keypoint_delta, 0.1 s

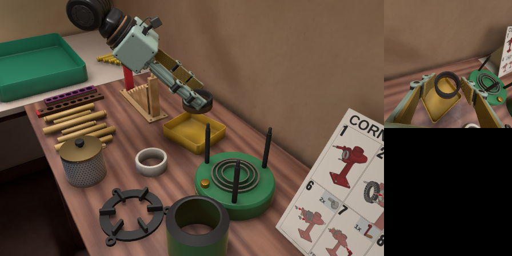R 7 452 807, 72 69 3, 5 -1 -100, 83. Camera 1397, 0 58 82, 100 0 0

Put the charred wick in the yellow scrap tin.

R494525511495499499502503521
